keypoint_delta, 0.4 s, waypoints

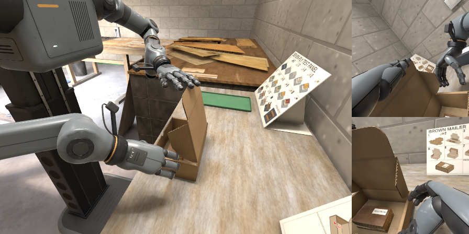R -42 352 347, 21 74 63, 92 6 -38, 68, tips 17 4 124, 27 89 124, 6 89 125, -16 89 121. L -4 250 501, 26 84 -47, -39 54 74, 29, tips 59 -103 74, 33 -143 96, 6 -156 98, -22 -146 95. Base. Camera 454, 0 53 85, 100 0 0

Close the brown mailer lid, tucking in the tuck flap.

R501500500503501499495500502t500500500i500500500m500500500r500500500 L495543503511494495506497502t500500500i500501501m500505506r500501502 B500500500
